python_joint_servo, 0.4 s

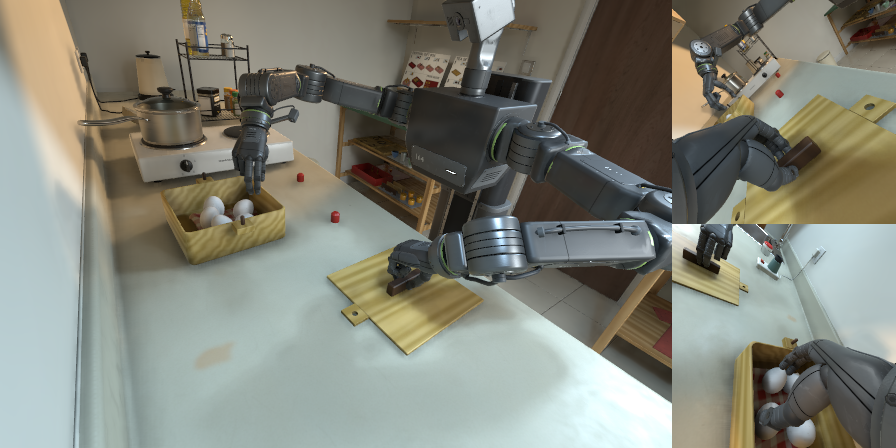R joints 102 32 -96 77 106 -57 -12, 615 -73 106, 1 -1 -100, 57 82 0, 55, tips 13 5 105, 19 72 105, 5 73 106, -8 34 51, -19 34 46. L joints 80 71 -82 97 130 -68 -69, 470 262 25, 1 -18 -98, -6 98 -18, 11, tips 13 -28 104, 19 -52 105, 5 -52 105, -8 -34 54, -18 -33 49. Torso joints 660. Base. Camera 838 552 403, -49 -70 -52, -84 54 7
right.servo_j([1.780, 0.554, -1.667, 1.351, 1.857, -0.988, -0.213])
right.gripper.move(0.055)
right.move_thumb(0.013, 0.005, 0.105)
right.move_index(0.019, 0.072, 0.105)
right.move_middle(0.005, 0.073, 0.106)
right.move_ring(-0.008, 0.034, 0.051)
right.move_little(-0.019, 0.034, 0.046)
left.servo_j([1.395, 1.233, -1.428, 1.697, 2.264, -1.187, -1.211])
left.gripper.move(0.011)
left.move_thumb(0.013, -0.028, 0.104)
left.move_index(0.019, -0.052, 0.105)
left.move_middle(0.005, -0.052, 0.105)
left.move_ring(-0.008, -0.034, 0.054)
left.move_little(-0.018, -0.033, 0.049)
torso.move(0.660)
base.move(0.000, 0.000, 0.000)

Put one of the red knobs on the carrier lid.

right.servo_j([1.820, 0.909, -1.688, 1.779, 1.791, -0.975, -0.095])
right.gripper.move(0.056)
right.move_index(0.019, 0.073, 0.105)
right.move_ring(-0.008, 0.034, 0.056)
right.move_little(-0.018, 0.033, 0.049)
left.servo_j([1.540, 1.213, -1.457, 1.750, 2.217, -1.117, -0.947])
left.gripper.move(0.000)
left.move_thumb(0.015, -0.047, 0.097)
left.move_index(0.018, -0.041, 0.101)
left.move_middle(0.005, -0.043, 0.101)
left.move_ring(-0.008, -0.034, 0.051)
left.move_little(-0.017, -0.033, 0.046)
torso.move(0.658)
